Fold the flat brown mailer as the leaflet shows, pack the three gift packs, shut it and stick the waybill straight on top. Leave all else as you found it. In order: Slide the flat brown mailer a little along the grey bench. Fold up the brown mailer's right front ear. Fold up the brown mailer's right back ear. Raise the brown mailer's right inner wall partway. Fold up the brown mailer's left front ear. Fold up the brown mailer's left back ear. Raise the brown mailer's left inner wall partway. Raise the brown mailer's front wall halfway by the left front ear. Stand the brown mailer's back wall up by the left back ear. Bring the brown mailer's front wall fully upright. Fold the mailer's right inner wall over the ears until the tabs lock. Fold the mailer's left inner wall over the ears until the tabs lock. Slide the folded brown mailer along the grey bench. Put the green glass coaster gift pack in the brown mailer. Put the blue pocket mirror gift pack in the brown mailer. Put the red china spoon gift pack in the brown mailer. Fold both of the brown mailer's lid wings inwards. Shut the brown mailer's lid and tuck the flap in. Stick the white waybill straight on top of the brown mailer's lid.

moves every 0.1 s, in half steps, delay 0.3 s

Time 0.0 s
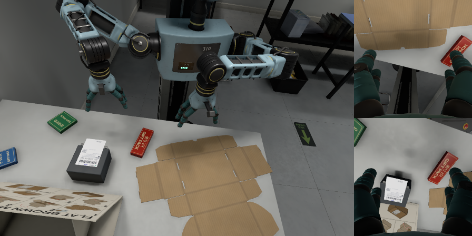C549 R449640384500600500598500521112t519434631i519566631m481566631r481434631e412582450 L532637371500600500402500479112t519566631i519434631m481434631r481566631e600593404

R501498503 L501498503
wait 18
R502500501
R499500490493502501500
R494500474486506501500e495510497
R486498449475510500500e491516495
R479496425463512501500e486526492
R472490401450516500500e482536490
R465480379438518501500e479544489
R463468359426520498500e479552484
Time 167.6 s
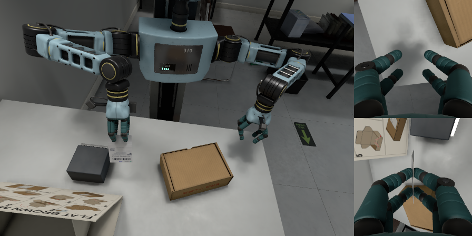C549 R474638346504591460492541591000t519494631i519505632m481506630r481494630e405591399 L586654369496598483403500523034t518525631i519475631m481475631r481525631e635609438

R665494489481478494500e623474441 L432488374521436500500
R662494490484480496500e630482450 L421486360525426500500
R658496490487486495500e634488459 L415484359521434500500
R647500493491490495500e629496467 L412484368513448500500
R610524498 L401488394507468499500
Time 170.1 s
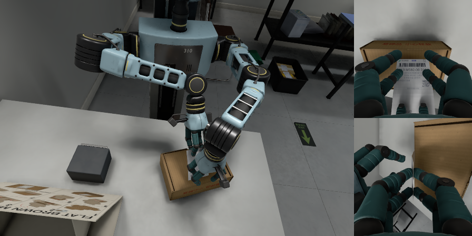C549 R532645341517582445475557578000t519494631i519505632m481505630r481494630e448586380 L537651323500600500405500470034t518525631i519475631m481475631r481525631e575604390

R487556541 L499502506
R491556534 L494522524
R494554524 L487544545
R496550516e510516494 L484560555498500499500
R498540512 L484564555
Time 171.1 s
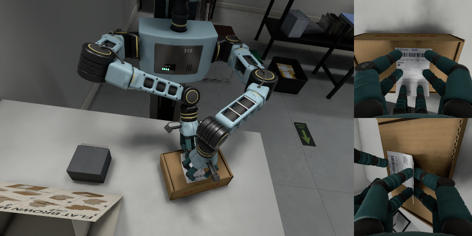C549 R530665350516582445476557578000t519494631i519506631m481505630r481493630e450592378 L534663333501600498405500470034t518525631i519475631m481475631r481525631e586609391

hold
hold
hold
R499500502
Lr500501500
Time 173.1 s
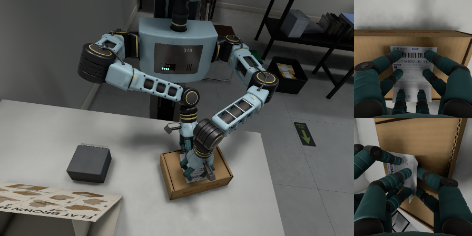C549 R530665350516582445476557578009t519488631i519513632m481511631r481488630e450592378 L534668334500600497405500470034t519525631i519475631m481475631r481525631e586610391

R497488510i500501498 Lr500502501
R496488512i500500498 Lm500500501
R496486512t500501500i500498498m500499500
R496486512i500497498 L502518501
R496486512
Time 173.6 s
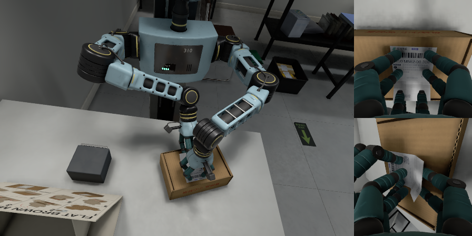C549 R530664350517582445476558578020t519484631i519519631m481516631r481484630e449592378 L534667335500600497405500470034t518525631i519475631m481474631r481525631e587610391

R496486512i500496498
R496486512r500500501
R496486512i500495498
R493478517i500495498 Lt501502500i500498501r500502500
R488464523i500494497
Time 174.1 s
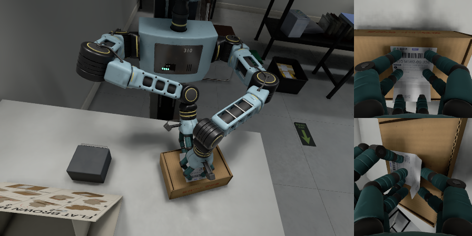C549 R529663351517582445476558578018t519484631i519519632m481516631r481484630e449591378 L534667335500600498405499470034t518525631i519475631m481475631r481525631e587610391

R471454521i500498500
R451456507i500501501
R425460491 L500518500500500500500t500501501
R405466478e400488530 Li500497501m500498501
R392474469e393494538
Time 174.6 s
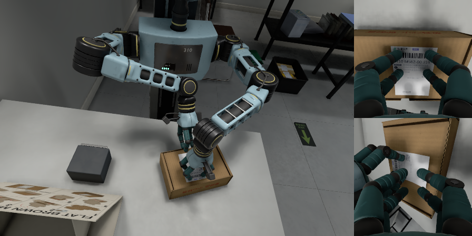C549 R526657355516582445476558578014t519485631i519514630m481515631r481484631e446589379 L534668335501600497404500470034t519526631i519476631m481475631r481526631e586610391

R388476464 Lt500501501i500497501
R406482467 Li500497501
R441490479
R472494489 Li500497501r500501501
hold
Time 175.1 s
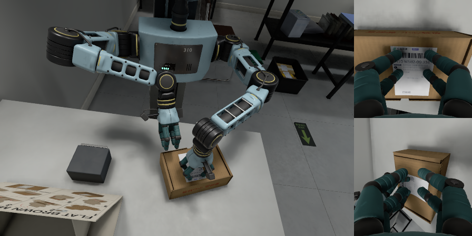C549 R505650350517582445476558578015t519485631i519515631m481515631r481484631e422587387 L533667335501600497405500470034t519525631i519475631m481475631r481526631e586610391

Lt499502501
L503518499
Lt499502500
hold
R503502499
R504502497
hold
R504502497 Lr500501500
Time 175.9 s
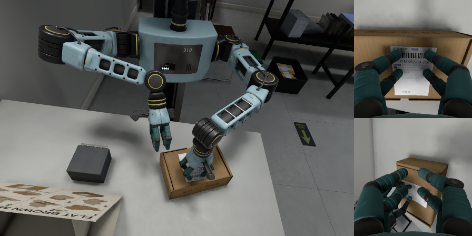C549 R501649348516582445476557578015t519485631i519515631m481515631r481484631e419588389 L533667335501600497405500470035t518526631i519475631m481474631r481526631e586610391

Lt500501500
Li500497500r500500501
R501500498
hold
L503514499
L504500502t501501501
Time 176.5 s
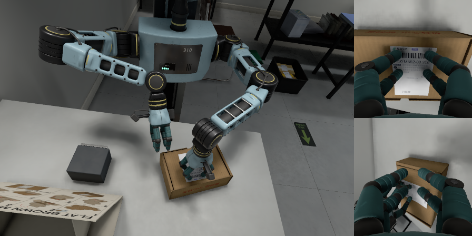C549 R502650348516582445476557578015t519485631i519515631m481515631r481484631e419588389 L533668335501600497405500470035t518526631i519475631m481474631r481526631e586610391

L501486507i500498501r500500501
L494472528t501500501m500499500r500499500
L486462551498500499500i500501500m500500499r500500499
L483472566t500499499i500502499m500501499r500500499
L482492563498500499500i500503499
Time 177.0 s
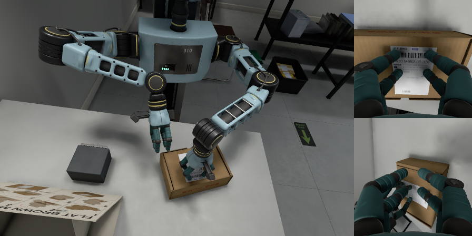C549 R502650347516582445476557578015t519485631i519515631m481515631r481484631e419588389 L533666335500600498405500470039t519527632i519472632m481474632r481526632e587610391

L487514545
L493530526i500501500
L498534512
L500532504
L500522504
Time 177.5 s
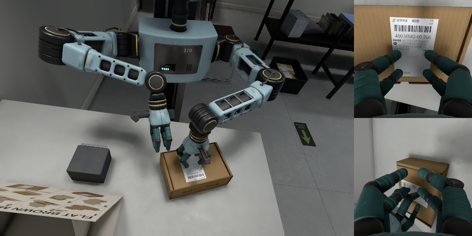C549 R502650348516582445476557578015t519485631i519515631m481515631r481484631e419588389 L530665346501600496405500470035t519526631i519474631m481474631r481526631e592608393

hold
L501512503
hold
Lt499500501m500500501
Lr500500501
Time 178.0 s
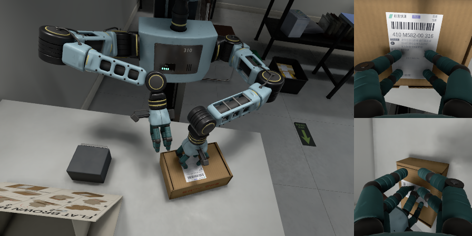C549 R502650348516582445476557578015t519485631i519515631m481515631r481484631e419588389 L530668346501600496405500470035t519526631i519475631m481474631r481526631e592610393

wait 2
R498494499t500493500i500507500m500507500r500494499 L501488503504500500500t500506500i500494500m500494501r500507501
R496486500t500481500i500519500m500519500r500482499 L507466504506500501500t500514500i500489501m500487501r500514501
R494480499t500479500i500521500m500521500r500480500 L529444513t500516499i500489500m500485500r500516500
R494476503t500485500 L559434525498500499500t500508500m500492500r500508500
R494476503 L584436539494500499500t500501500r500502499
R495476502r500496500 L600444543493500496500m500501499
R496478500 L608448545493500496500
